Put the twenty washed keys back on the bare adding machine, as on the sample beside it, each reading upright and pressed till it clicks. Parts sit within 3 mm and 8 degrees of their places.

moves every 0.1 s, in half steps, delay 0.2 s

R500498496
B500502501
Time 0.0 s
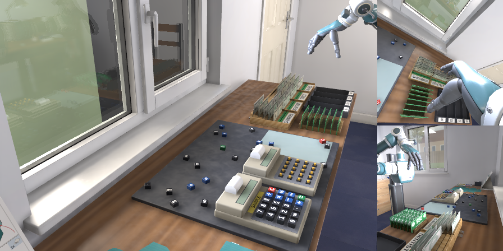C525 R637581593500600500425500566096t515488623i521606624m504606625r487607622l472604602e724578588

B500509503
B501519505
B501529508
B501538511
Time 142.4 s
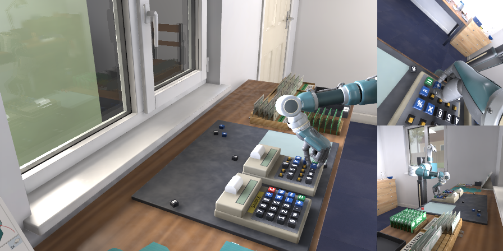C525 R602651491500600500587500451007t515530624i515560626m507545562r490542556l478542551e656588496

Rt501507498i501493498
Rt500501500i500499500
Rt500499500i500501500
Rt500498500i500501500
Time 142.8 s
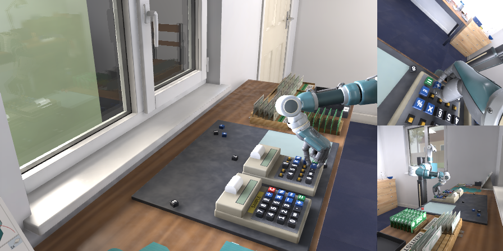C525 R602651491500600500587500451008t515530624i515561626m507545562r490542556l478542551e656588496

Rt500498500i500502500
Rt500497500
Rt500494500i499508499m500499504r500500503l501498502
Rt500496500i499506499r500499504l500499502
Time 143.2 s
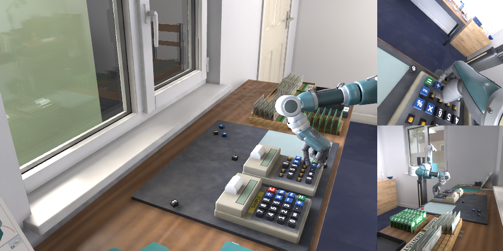C525 R602651491500600500587500451011t515528624i515563626m507545562r490542556l478542551e656588496

Rt500499500m500499508r501497504l500499504
Ri500501500m500500505r500499505l500499503
R500494498l501498504
R500484498m500500502r500500504l501498503
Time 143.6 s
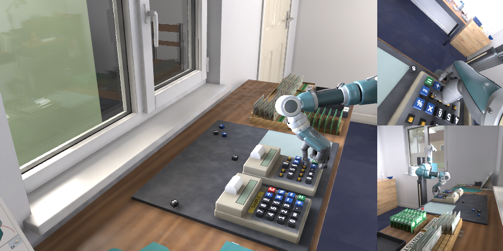C525 R602651491500600500587500451017t515524624i515569625m507543569r490540560l478541554e656588496

R504474502500506500500m500500502r500500502l501499504
R509472507500516500500m500500502r500500502l500500502
R516478521500530500500m500500502
R525486538502544500500m500500502r500500501l500500501
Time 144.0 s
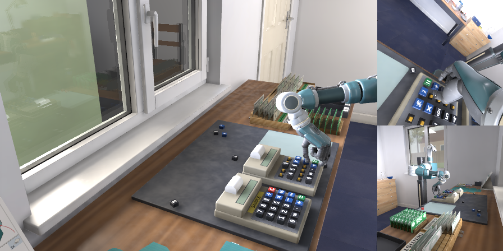C525 R602648491500600500586500449017t515524624i515570625m507543572r490540565l479539559e656587496

R537494557502556500500
R548498573500562500500
R557504586500566502500
R559508592500566502500
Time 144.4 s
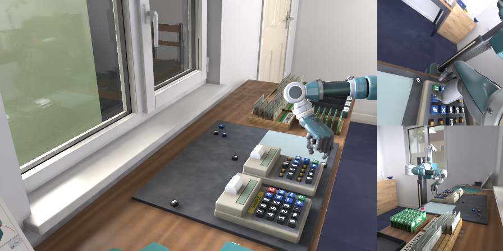C525 R608645501500600500564500423017t515524624i515569625m507543573r490540566l478539560e663586494

R561510594502566500500
R559514594502566500500
R559516592502566500500
R555518586502566500500
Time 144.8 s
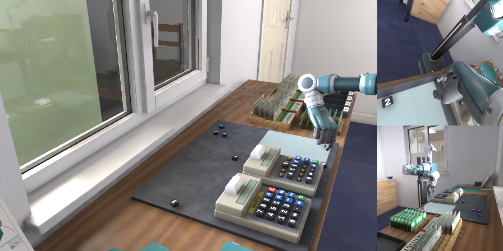C525 R621648523499600499516500401017t515524624i515569625m507543574r490540566l478539560e670585491

R548520573502562500500
R539520557502556500500
R527520538502544500500
R516522523502530500500
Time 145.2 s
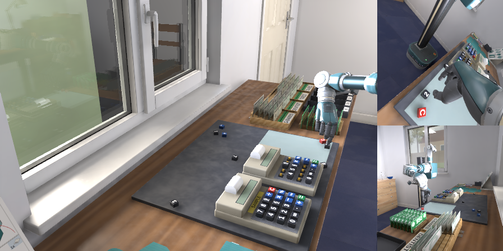C525 R630652537499600500476499403017t515524624i515569625m507543574r490540566l478539560e668585492

R507518510502516500500
hold
hold
hold
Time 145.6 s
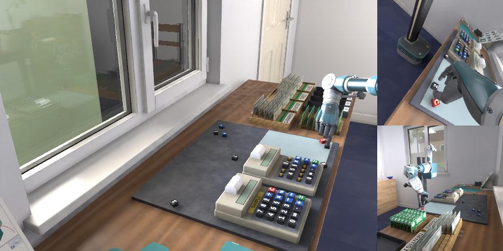C525 R633656542499600500458500409017t515524624i515569625m507543574r490540566l478539560e666587493

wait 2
R500504496500498500500
R500510496
R500516496500498500500
R500516496
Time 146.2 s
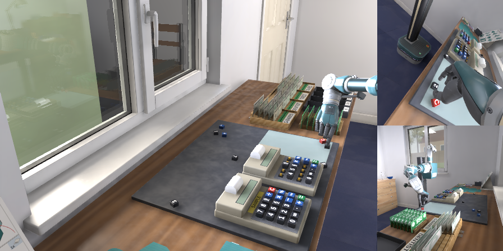C525 R633656542499600500459500409017t515524624i515569625m507543574r490540566l478539560e666587493

R502512496
R502506496
hold
R500500496
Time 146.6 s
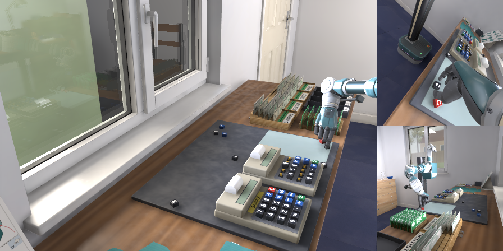C525 R633659542499600500459500409017t515524624i515569625m507543574r490540566l478539560e665588493

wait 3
Rt500504500i500495500
hold
Rt500504500i500495500
Rt500504500i501495500
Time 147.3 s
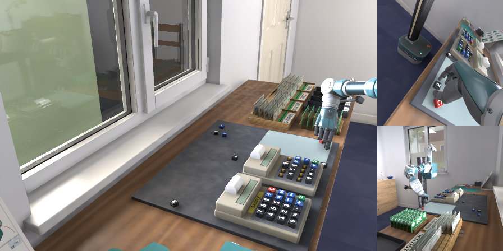C525 R633660542499600500459500409014t515526624i515567625m507543574r490540566l478539560e665588493

Ri501495500
Rt500503500i501495500
Ri500497499
Rt501508498i501492497m500501499r500500498l500501498
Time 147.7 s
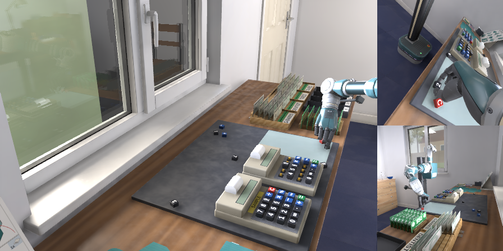C525 R633660542499600500459500409008t515530624i516563626m507543574r490540566l478539560e665588493

Rt502513496i502488495m500500497r500500497l501500497
Rt501514496i502487496l501501497
R500496498t501514496i502487496m500500497r500500497l501501497
R500490496m500500497r500500497
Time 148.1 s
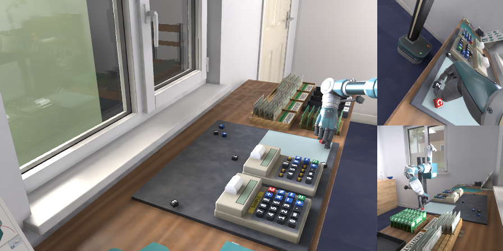C525 R633660542499600500459500409007t515530624i516561625m507544572r490540564l479539558e665588493

R497480492500506500500m500500497l500500498
R493470487500516500500m500500497r500500497l500500498
R486466477500530500500
R477468466500546500500m500500497r500501497l500501498
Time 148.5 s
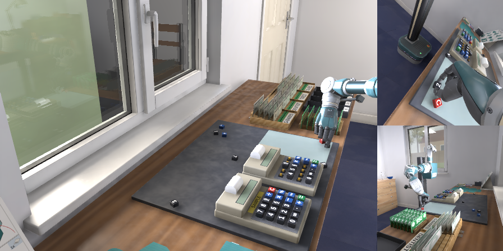C525 R633658542499600500458500409006t515531624i516561625m507543569r490540561l479540555e666587493

R473474458500560500500
R468476452500568502500m500500497r500501498l500501498
R466480450500572502500
R466482448500572502500
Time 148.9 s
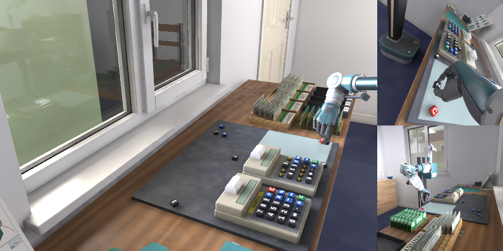C525 R628652536500600500433500426006t515531624i516561625m507544565r490541558l478541552e677582487

R466486448500572500500t502514496m500501499r500501499l500501499e556466449
R466488448500574500500e550468450
R464490451500574500500e539460455
R464488453500574502500
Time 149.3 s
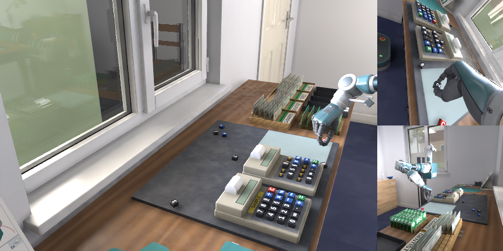C525 R621649525500600500404500474007t515531624i516561625m507544563r490542556l478542551e693572474

R469490456500566502500
R473492464500554502500
R478494470500546500500
R480494473500542500500e456420503
